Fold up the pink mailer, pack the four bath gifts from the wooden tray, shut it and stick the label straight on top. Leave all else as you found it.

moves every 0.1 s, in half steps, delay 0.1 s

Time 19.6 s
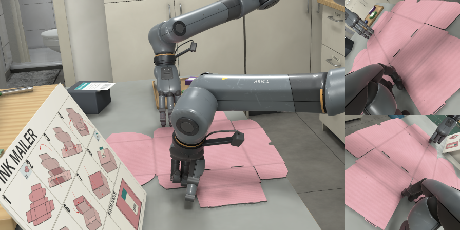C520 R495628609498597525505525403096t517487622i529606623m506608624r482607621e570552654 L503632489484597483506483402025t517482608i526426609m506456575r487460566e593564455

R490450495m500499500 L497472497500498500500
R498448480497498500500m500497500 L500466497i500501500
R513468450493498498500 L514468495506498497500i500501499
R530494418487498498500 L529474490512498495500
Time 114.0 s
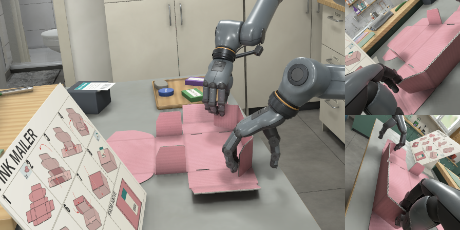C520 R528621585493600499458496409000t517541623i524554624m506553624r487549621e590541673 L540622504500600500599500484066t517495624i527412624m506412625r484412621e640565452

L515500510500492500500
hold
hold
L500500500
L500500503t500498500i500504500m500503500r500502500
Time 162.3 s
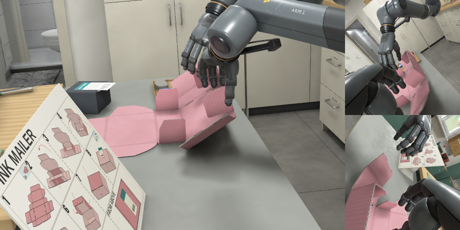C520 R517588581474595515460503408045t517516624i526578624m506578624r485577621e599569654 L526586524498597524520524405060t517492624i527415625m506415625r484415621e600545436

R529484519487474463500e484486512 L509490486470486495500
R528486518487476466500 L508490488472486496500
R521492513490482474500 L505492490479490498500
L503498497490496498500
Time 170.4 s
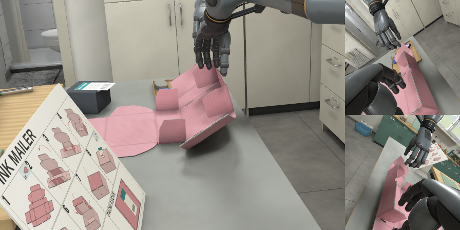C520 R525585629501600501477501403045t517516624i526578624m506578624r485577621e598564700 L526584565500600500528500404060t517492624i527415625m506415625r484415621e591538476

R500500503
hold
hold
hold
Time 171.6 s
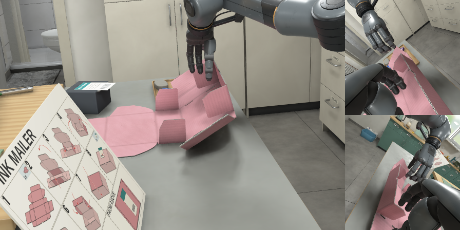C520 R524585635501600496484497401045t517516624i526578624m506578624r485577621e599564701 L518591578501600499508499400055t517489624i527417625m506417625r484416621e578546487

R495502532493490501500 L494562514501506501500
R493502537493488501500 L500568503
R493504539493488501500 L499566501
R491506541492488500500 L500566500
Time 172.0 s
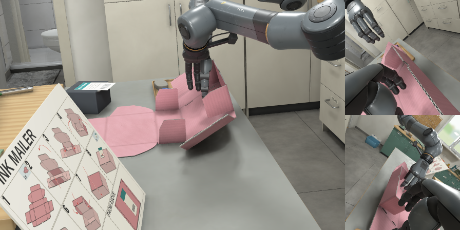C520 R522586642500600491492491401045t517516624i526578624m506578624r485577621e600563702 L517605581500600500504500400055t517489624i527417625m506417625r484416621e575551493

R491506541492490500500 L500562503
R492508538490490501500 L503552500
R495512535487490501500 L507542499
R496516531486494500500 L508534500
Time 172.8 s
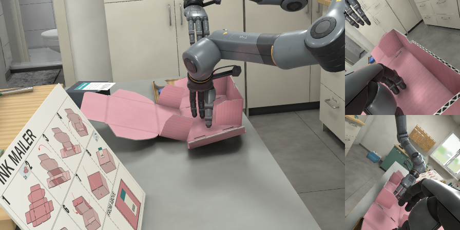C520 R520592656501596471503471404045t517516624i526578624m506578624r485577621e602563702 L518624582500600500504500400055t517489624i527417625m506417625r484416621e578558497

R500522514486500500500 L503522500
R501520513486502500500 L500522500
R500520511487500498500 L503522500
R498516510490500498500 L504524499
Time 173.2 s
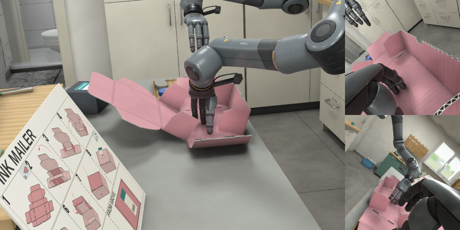C520 R520597659501592460503460408045t517516624i526578624m506578624r485577621e603565700 L519629582500600500504501400055t517489624i527418624m506417624r484416621e579560499

R497512508492500500500 L503530497
R498508504 L503530497
Li500498501
Lm500497501
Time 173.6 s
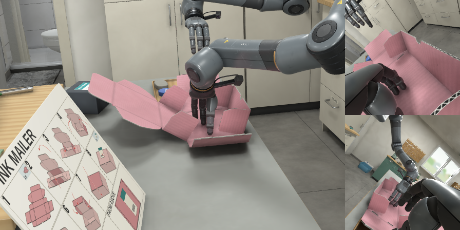C520 R521599660501590456504456410045t517516624i526578624m506578624r485577621e602566699 L519630583499600501504501400055t517491623i527419624m506419624r484416621e579560499

R494502500 Li500497501
Li500496501
Lm500496501
R493502501 Lt500498501i500495501
R490502501 Lt500497501
Li501494501m500496501
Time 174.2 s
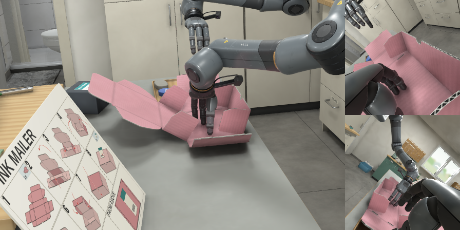C520 R521599660501590456504456410045t517516624i526578624m506578624r485577621e602566699 L519629583499600501504501400055t517491623i527419625m506418624r484416621e579560499

R493502501 Li501494500
hold
Lt500498500i501493500
R494510500
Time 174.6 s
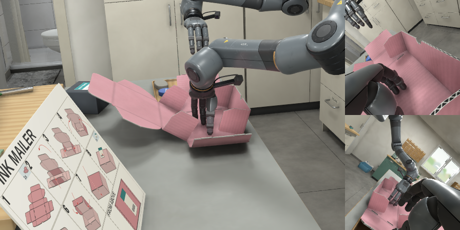C520 R520599660501590456504456410045t517516624i526578624m506578624r485577621e601566699 L519629582499600501504501400055t517490624i527419625m506417625r484416621e579560499

R492526497497498500500
R490544495494496500500 Li501493500
R487556495493496498500
R488560492493498498500 Lt500498499
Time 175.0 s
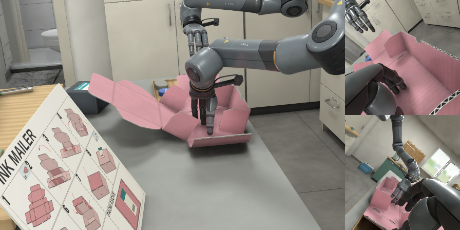C520 R519605659502589454505454412045t517516624i526578624m506578624r485577621e600567697 L519629582499600501504501400055t517490624i527418625m506417625r484416621e579560499

R491554484493498498500 Li501492499
R494544479494498500500 Li501492500
R497532473494498500500
R498520469
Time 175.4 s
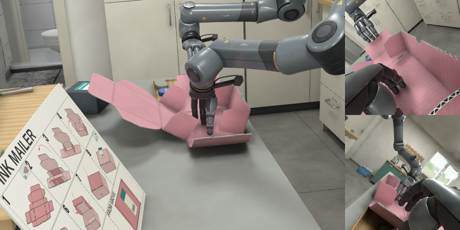C520 R519616655504586449507449414045t517516624i526578624m506578624r485577621e596570693 L519630582499600501504501400058t517490623i527414624m506417624r484416621e579560499

R497510467
R498502466 Lt500497501i500497500
R500494467503500500500
R498488469 Lt500496501i500498500
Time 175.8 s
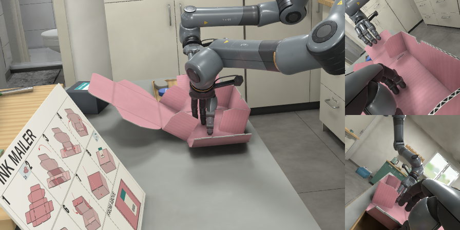C520 R519617647504586448507448415045t517516624i526578624m506578624r485577621e597572690 L519630582499600501504501400058t517490623i527414624m506417624r484416621e579560499

R500482467504500499500 Li500499501
R500478465506500500500t500501499
R498474463506500500500
R498472463t500503499 Lt500497500i500498500m500498501
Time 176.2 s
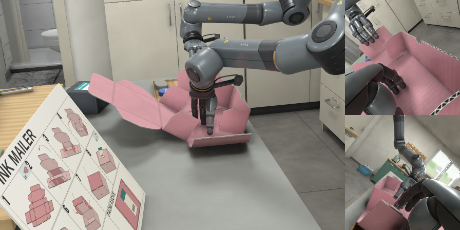C520 R520612640503588452507452413047t517514624i526578624m506578624r485577621e599573690 L519629582499600501504501400058t517490624i527415625m506417625r484416621e579560499

R500474462501500499500 Lt500495500i500502500m500501500
R500480462t500504500 Lt500491500i500504500m500502500
R498482463 L503530494t500489500i500505500m500503500
R497486470 Lm500502500
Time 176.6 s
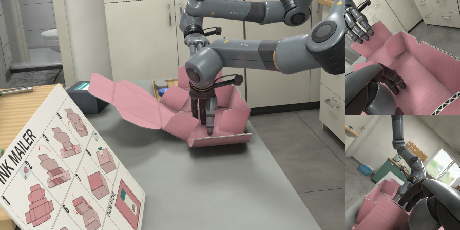C520 R520606632503589454507454412046t516515623i526578624m506578624r485577621e600573689 L519629583499600501504501400057t517491624i527416625m506418624r484416621e579560499

R496494484t500503500 Lt500490500
Lt500491500i500504500m500501500
hold
Rt501502500 Lt500492499
R496502493497500500500 Li500503500
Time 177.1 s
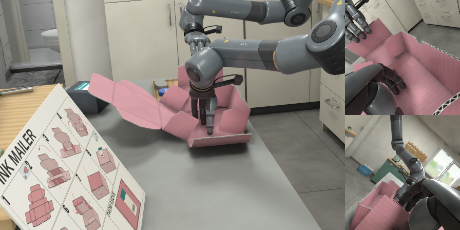C520 R521605630503588453507453412044t516517623i526578624m506578624r485577621e599574688 L519629583499600501504501400057t517491624i527416625m506418624r484416621e579560499

R498498480493500498500
R498496469489500497500 Lt500493500
R498496463487500498500t500501500 Lt500494500i500502500
R499496460483500499500t500500501 Lt500495500m500500501
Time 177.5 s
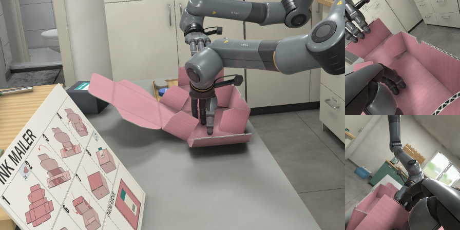C520 R521604626504586449507449414043t517518623i526578624m506578624r485577621e599575686 L519630583499600501504501400058t517491623i527416624m506418624r484416621e579560499

R500500462480500499500t500499501 Lt500496500
R498504466479500498500 Li500501500
R498508469477500496500t500498500 Lm500499501
R497510470477500496500 Lt500497501
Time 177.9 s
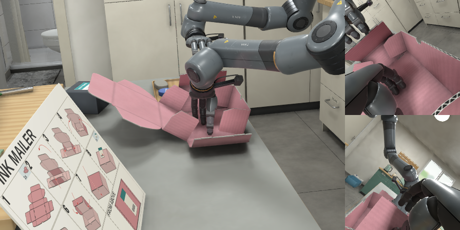C520 R522602617504578438507438422043t517518624i526578624m506578624r485577621e600577682 L519630583499600501504501400058t517491623i527416624m506418624r484416621e579560499

R497514476479500498500t500497500 Li500501501
R496514481483500499500t500497500
R495510488490500498500 Lt500496500
Lt500493500i500503500m500499500
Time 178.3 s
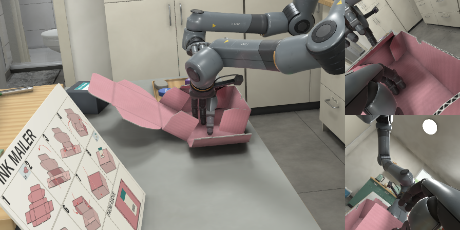C520 R522604612505568427506427432044t517517624i526578624m506578624r485577621e600579676 L519629583499600501504501400057t517491624i527416624m506419624r484416621e579560499

R496504498 Lt500491500i500504500m500501500
Rt499497500 Lt500492500
Li500504500m500501500
Lt500493500
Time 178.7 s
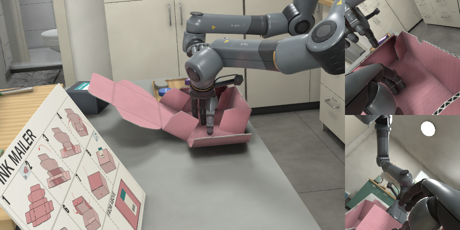C520 R522604611506567426505426433044t517517624i526578624m506578624r485577621e600580676 L519629583499600501504501400057t517491624i527416624m506418624r484416621e579560499

Li500503500
Lt500494500
Lm500500501
hold
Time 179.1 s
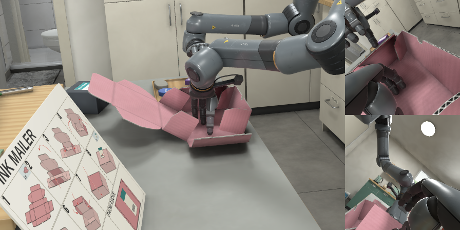C520 R522604611506567426505426433045t517516624i526578624m506578624r485577621e600580676 L519630583499600501504501400057t517491624i527416624m506418624r484416621e579560499

hold
hold
R494490508508500500500t499492500i500504500m500505500r500505500 Lt500495500i500502501
R494476517515500502500t499484499i501510500m500510500r499511500
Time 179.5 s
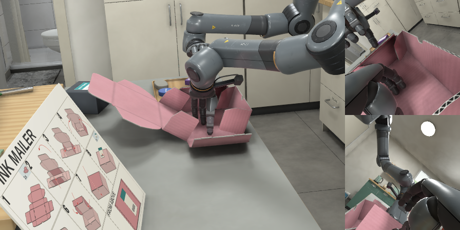C520 R522604611506567426505426433045t517516624i526578624m506578624r485577621e600580676 L519629583499600501504501400057t517491624i527416624m506418624r484416621e579560499

R494468522520500501500t499477498i501515500m500515500r499515500
R494462522525500501500t500478498i501513500m500513500r499513500
R495456521540502501500t501484498 Lt500494500i500503500
R497456517551504502500t501493499
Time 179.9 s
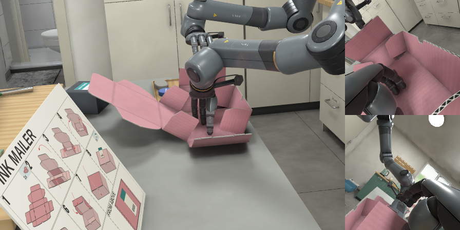C520 R522597616505578437506437423080t516495622i528592625m506592624r483592621e600577682 L519629583499600501504501400057t517491624i527416625m506418624r484416621e579560499

R501466513555514498500t501506501
R508478509554526493500t500510502
R512490508548534493500t500509502
R511498506544540492500t500505501
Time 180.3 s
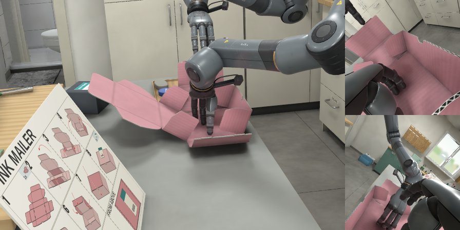C520 R523589621501596473496473404085t517493623i528595625m506595624r483595621e597571692 L519629583499600501504501400057t517491624i527416625m506418624r484416621e579560499

R513504502541544489500e498494507
R511508498537548487500 Li500502500
R512510492532550484500
R512512486526552481500
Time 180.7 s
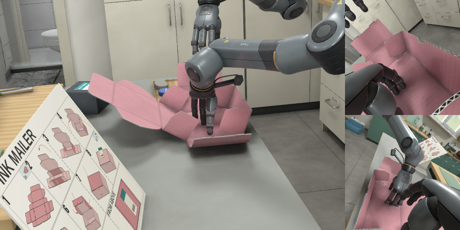C520 R527590623505600504463506407080t517498623i528595625m506595624r483595621e597569694 L519629583499600501504501400057t517491624i527416625m506418624r484416621e579560499

R512514483520556481500 Lt500495500
R511514482518556481500
R513516479515556481500
R512518478513558482500e490524454
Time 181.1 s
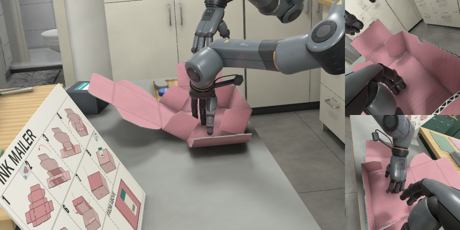C520 R531592620524596515431527433080t517498624i528595625m506595624r483595621e593571689 L519629583499600501504501400057t517491624i527416624m506418624r484416621e579560499

R512518478513558482500
R511520476512556481500
R509528472512552481500
R510536469510546485500
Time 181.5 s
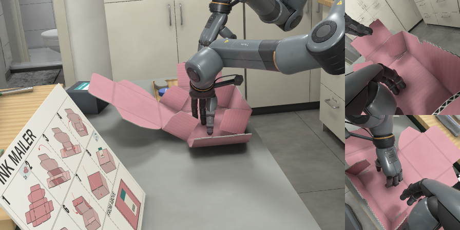C520 R535595615542590510414543472080t517498624i528595625m506595624r483595621e591576679 L519629583499600501504501400057t517491623i527416624m506418624r484416621e579560499

R504540472506526492500
R498536477503508497500
R495522488
hold
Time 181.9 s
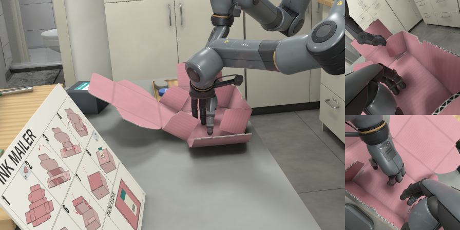C520 R537602608550587504414550493080t517498624i528595625m506595624r483595621e591579672 L519629583499600501504501400057t517491623i527416624m506418624r484416621e579560499

hold
Lt500496500
R496506498
R494522500
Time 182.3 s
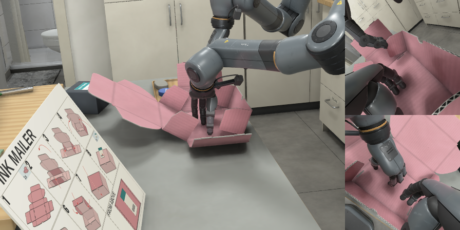C520 R537603608549587504413550493080t517498624i528595625m506595624r483595621e591579672 L519629583499600501504501400057t517491623i527416624m506418624r484416621e579560499

R494540500
R493548498 Lm500499500
R493552498 Li500501500
R493554498
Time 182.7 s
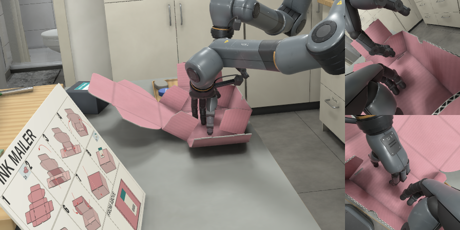C520 R537612608550587505414550493080t517498624i528595625m506595624r483595621e592579673 L519630583499600501504501400058t517491623i527416624m506418624r484416621e579560499

R493552498
R486542500
R479532498
R477520496
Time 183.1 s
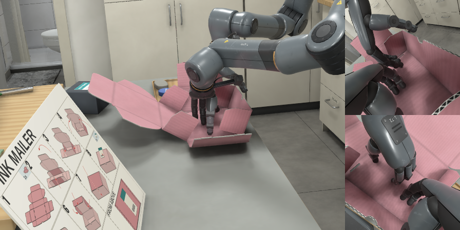C520 R535621608550587505414550493080t517498624i528595625m506595624r483595621e594579673 L519630583499600501504501400058t517491623i527415624m506418624r484416621e579560499

R477514496
R479514498
R483516499t500503500
R489518500
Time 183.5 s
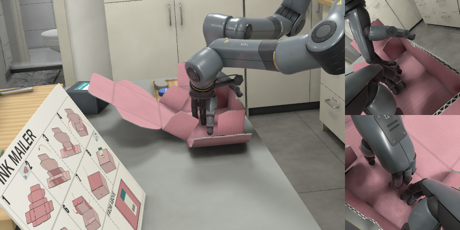C520 R532624607550587505414550493082t517496623i528595625m506595624r483595621e591579672 L519630583499600501504501400058t517491623i527415624m506418624r484416621e579560499

R493522501t500505501
R496524501t500504501
R500528500t500504501
R501528501t500506502i500504500
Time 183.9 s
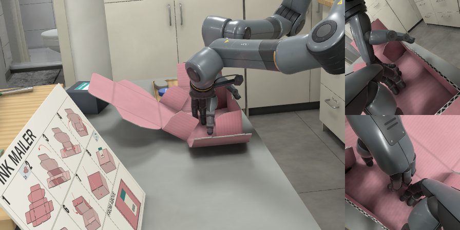C520 R530626607548588504413548493080t517495623i528591625m506593624r483595621e591579671 L519630583499600501505501400058t517491623i527415624m506418624r484416621e579560499

R501526501500500494500t500508502i501506500m500503501
Ri501507500m500504501
Rt501512502i501508499
R503526503502500493500t501513502i501510499m500505500 L503526494t501493500i500503500m500502500r501507500
Rt501514502m500506500 L500510494t501483499i499509500m500505500
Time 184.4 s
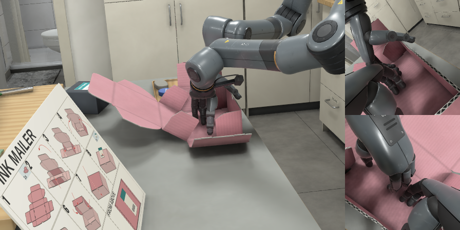C520 R530626607547588504412547493082t516493623i527590625m506592625r483595621e591579671 L519630583499600501505501400058t516491623i527415624m506418624r484416621e579560500

Rt501514502i501511498 L497492494497498497500t502471495i499516499m500508499
Rt501514502i501512498m500506500 L490464495499496499500t503466492i498520498m500511499r500503500
Rt501514502i501513497m500507500 L483442497500496500500t503473491i499518497m500512498r500505500
Rt501515502i501513497 L482436492t502484495i499513497m500511498
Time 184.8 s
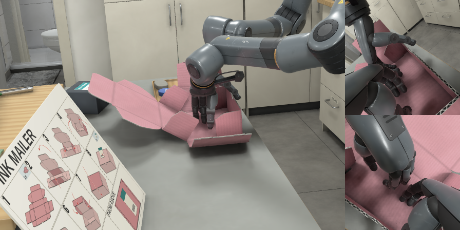C520 R530626607547588504412547493080t517495623i528590625m506593624r483595621e592579672 L519626582500600500506500400021t518465620i526430623m506426623r485423621e579559498

Ri501514497m500507500 L484436485500498500500t498522507i501493503m500498502
L484448480500498503500i501489503
Rt501515503i501514498 L488478487m500494502
Ri501515498m500507501
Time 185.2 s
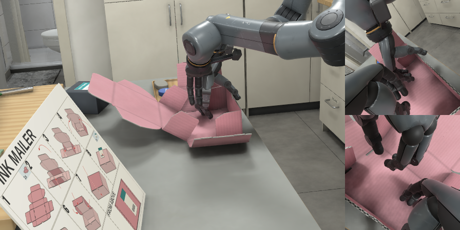C520 R530626607547588504412548493079t517497623i528592625m506594624r483595621e592579672 L516612579498600499508500400022t518469622i525432624m506430624r485427621e579554493

Ri502515497
R492504500500500500500 L492504500
Rt502516502i502515496
R494510500i500503499m500501500
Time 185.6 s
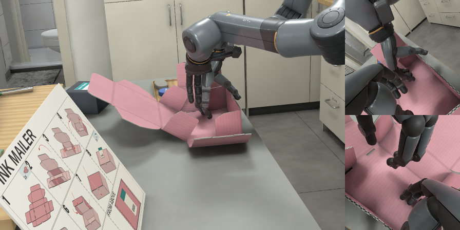C520 R530625607547588504412547493083t516500624i529601624m506598625r483595621e592579672 L516611578498600499508500400033t517478624i526428624m506428624r485427621e579554493

Rt501506500i499494502m500498500
Rt501504500i499492502m500497500
R503512503500500494500t500500499i499491503m500500499r500498500 L500500500
R506518503502500493500t499505500i499489502m500498500 L497494494500500503500
